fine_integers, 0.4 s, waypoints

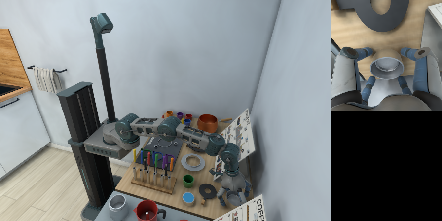R 811 -178 882, 25 -6 -97, 83 53 18, 103, tips 0 -62 157, 61 0 158, 0 61 158, -61 0 158. Base. Camera 656 -794 1671, -26 83 -49, 95 30 0
81121,-17809,88205,14034,25277,991,10347,0,-6156,15725,6094,0,15767,0,6091,15768,-6092,0,15768,0,0,0

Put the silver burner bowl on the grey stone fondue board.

81094,-17811,88210,14041,25261,998,9371,0,-5656,15725,5594,0,15767,0,5591,15768,-5592,0,15768,5,0,-1
